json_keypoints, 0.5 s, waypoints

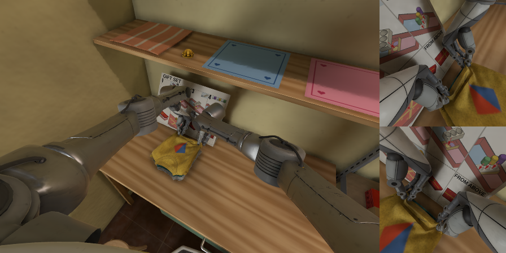R 663 120 67, -47 22 -86, 87 -8 -49, 0, tips 17 41 135, 26 54 136, 5 55 135, -11 51 132. L 696 237 67, -51 10 -86, -60 68 43, 0, tips 17 -42 134, 26 -55 136, 6 -56 137, -11 -51 131. Base. Head 16 49. Camera 133 23 805, 63 18 -75, 28 -96 0
{"right": {"points": [719.3, 93.4, 169.6, 654.8, 121.1, 71.8, 672.1, 119.5, 62.0], "thumb": [17.0, 41.3, 134.8], "index": [26.0, 54.4, 135.8], "middle": [5.3, 55.2, 134.7], "ring": [-11.0, 51.4, 131.6]}, "left": {"points": [757.1, 224.5, 169.3, 690.2, 243.6, 71.0, 702.1, 230.1, 62.3], "thumb": [17.1, -42.2, 134.3], "index": [26.2, -54.5, 135.8], "middle": [5.9, -56.3, 136.6], "ring": [-11.1, -51.3, 131.1]}, "base": [0.0, 0.0, 0.000], "head": [0.280, 0.849]}

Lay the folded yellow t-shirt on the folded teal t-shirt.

{"right": {"points": [712.1, 96.5, 173.2, 652.8, 122.8, 71.6, 670.7, 121.1, 62.8], "thumb": [17.0, 42.8, 131.8], "index": [24.5, 61.9, 135.4], "middle": [6.4, 64.3, 134.3], "ring": [-11.0, 64.5, 131.5]}, "left": {"points": [748.5, 229.2, 173.2, 687.8, 246.6, 70.7, 700.2, 233.0, 63.0], "thumb": [16.1, -42.6, 131.3], "index": [25.1, -61.1, 134.9], "middle": [6.9, -63.9, 134.6], "ring": [-11.1, -65.5, 131.7]}, "base": [-0.1, 0.0, 0.000], "head": [0.281, 0.849]}
